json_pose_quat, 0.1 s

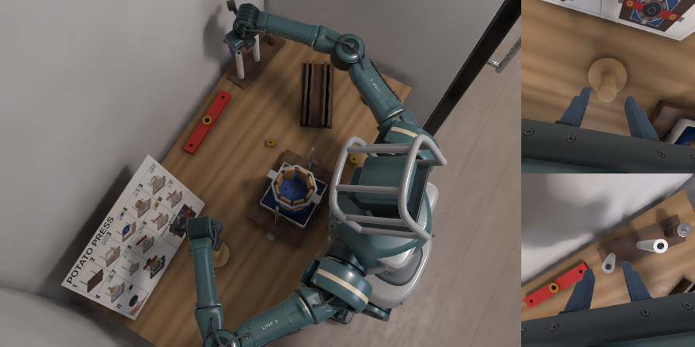R 661 -329 195, 25 -6 -97, -32 -95 -2, 42. L 416 264 121, -1 0 -100, 3 -100 0, 52. Base. Camera 97 436 1607, 19 -28 -94, -87 -50 -3
{"right": {"position": [0.661, -0.329, 0.195], "rotation": [0.010, 0.978, -0.161, 0.129], "gripper": 0.042}, "left": {"position": [0.416, 0.264, 0.121], "rotation": [0.001, -1.000, -0.017, 0.003], "gripper": 0.052}, "base": [0.000, 0.000, 0.000]}

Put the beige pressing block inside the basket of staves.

{"left": {"position": [0.414, 0.264, 0.114]}}
